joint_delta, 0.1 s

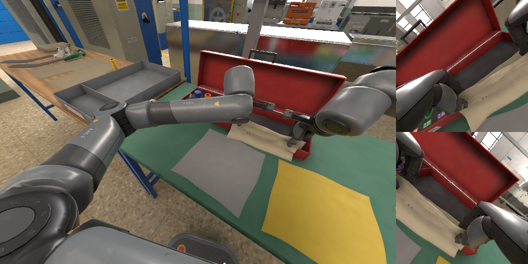R joints 85 93 -73 124 -108 73 -109, 500 -222 68, 0 1 -100, 96 -28 -1, 0, tips 16 34 125, 24 49 125, 6 50 124, -13 41 60. L joints 70 38 -59 114 49 -87 67, 557 -47 68, -1 0 -100, -96 27 1, 0, tips 16 -41 124, 24 -56 125, 6 -55 124, -13 -41 60. Torso joints 462. Base. Head 14 46. Camera 128 20 419, 68 17 -72, 25 -97 0

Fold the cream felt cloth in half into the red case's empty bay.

R502501502499503502498500t502520493i499490496m500493497r500501498 L502500503499503498499500t502484494i499507497m500506497r500499497 B500500500
